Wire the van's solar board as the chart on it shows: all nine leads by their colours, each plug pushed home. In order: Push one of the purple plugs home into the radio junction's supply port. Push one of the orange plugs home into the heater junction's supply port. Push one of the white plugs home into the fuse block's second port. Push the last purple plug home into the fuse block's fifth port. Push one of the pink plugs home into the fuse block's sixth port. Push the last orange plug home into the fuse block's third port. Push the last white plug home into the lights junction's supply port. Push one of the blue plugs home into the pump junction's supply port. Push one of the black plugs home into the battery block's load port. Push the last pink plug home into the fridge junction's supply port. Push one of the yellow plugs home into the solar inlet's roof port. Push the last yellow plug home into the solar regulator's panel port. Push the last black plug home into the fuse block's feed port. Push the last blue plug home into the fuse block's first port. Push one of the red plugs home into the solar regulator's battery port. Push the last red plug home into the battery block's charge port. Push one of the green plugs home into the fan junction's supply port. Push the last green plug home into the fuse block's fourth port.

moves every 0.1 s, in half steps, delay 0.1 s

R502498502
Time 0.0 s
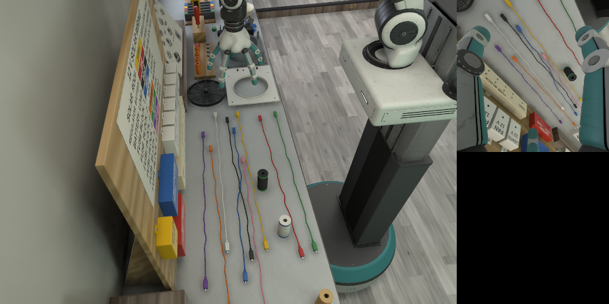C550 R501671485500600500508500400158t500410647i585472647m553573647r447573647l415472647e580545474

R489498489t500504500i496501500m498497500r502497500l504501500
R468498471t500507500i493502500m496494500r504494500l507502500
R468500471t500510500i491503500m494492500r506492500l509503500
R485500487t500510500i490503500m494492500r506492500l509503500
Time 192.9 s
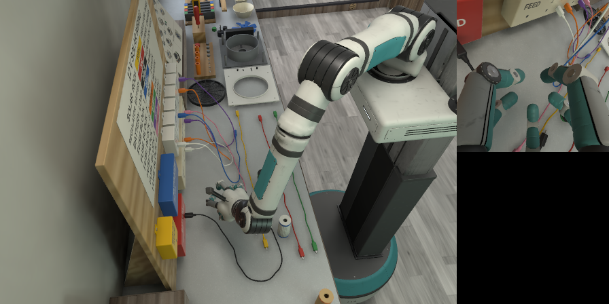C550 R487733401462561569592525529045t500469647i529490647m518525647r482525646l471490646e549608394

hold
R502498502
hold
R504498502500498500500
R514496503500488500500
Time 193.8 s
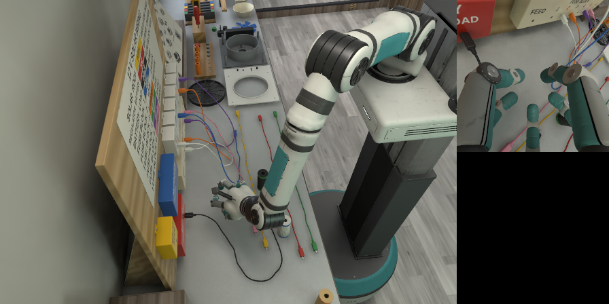C550 R490731399452561563587524543046t500469647i529490647m518525647r482525646l471490646e552601393

R528496506500464500500
R524496506500464500500
R522498506500462500500
R520498506498464500500
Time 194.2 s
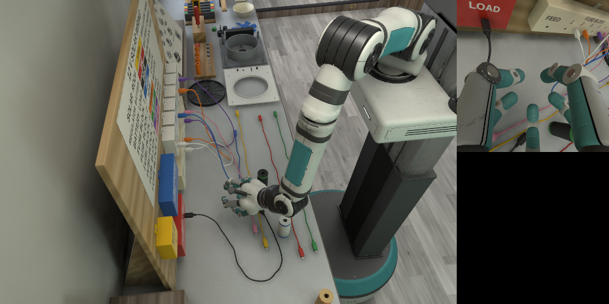C550 R496730400436561547571524566046t500469647i529490647m518525647r482525646l471490646e556594393

R520498506498464500500
R517498507500462500500
R517498507500462500500
R515498507500464500500
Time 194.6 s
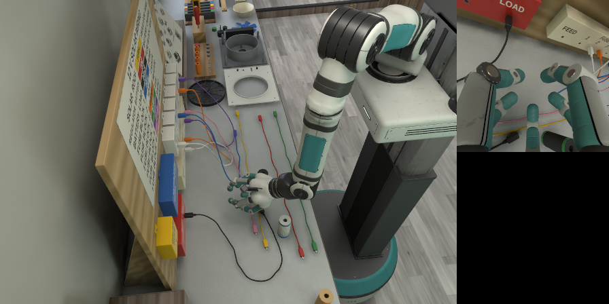C550 R499730400426561526550524583046t500469647i529490647m518525647r482525646l471490646e556591394

R516498505500464500500
R514498505500462500500
R513498507498462500500
R513498507498464500500
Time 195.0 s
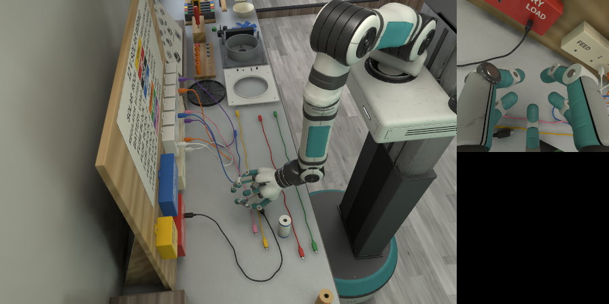C550 R502730400421562505524524594046t500469647i529490647m518525647r482525646l471490646e552590399

R513498507500464500500
R513500507500462502500
R513500507498462502500
R513500507498462500500
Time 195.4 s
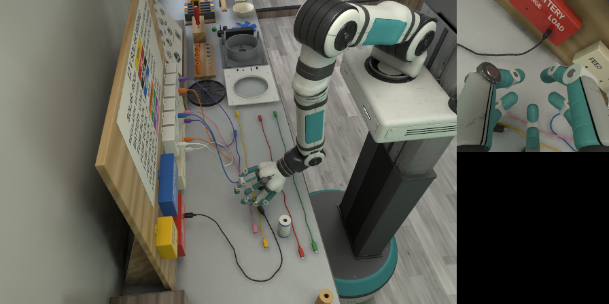C550 R505730401423562482497524597046t500469647i529490647m518525647r482525646l471490646e546590407

R511500507500462500500
R511500507500462500500
R512500505500462500500
R509500507500462500500
